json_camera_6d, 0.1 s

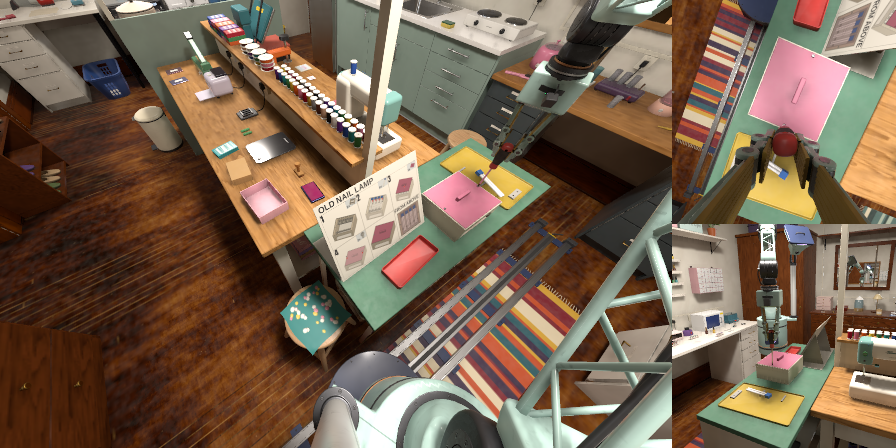R 568 -245 755, 0 56 83, -76 -54 36, 32. Base. Camera 1565, 0 -55 -84
{"arm": {"position": [0.568, -0.245, 0.755], "rotation": [-0.650, 0.632, -0.422, -0.760, -0.540, 0.363], "gripper": 0.032}, "base": [0.000, 0.000, 0.000]}

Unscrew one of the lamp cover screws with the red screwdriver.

{"arm": {"position": [0.566, -0.249, 0.749], "rotation": [-0.807, 0.493, -0.324, -0.590, -0.675, 0.443], "gripper": 0.000}, "base": [0.000, 0.000, 0.000]}
